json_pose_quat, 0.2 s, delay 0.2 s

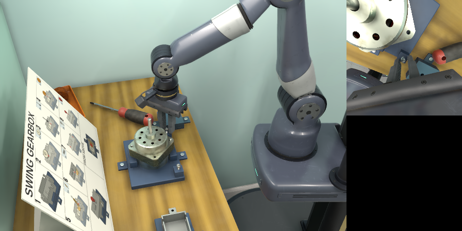R 448 34 51, -1 0 -100, 85 -53 0, 19. Base. Camera 417 885 791, 1 -77 -63, -100 0 -1
{"arm": {"position": [0.448, 0.034, 0.051], "rotation": [0.000, -0.875, -0.484, 0.004], "gripper": 0.019}, "base": [0.000, 0.000, 0.000]}

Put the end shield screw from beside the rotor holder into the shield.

{"arm": {"position": [0.447, 0.034, 0.051], "gripper": 0.002}}
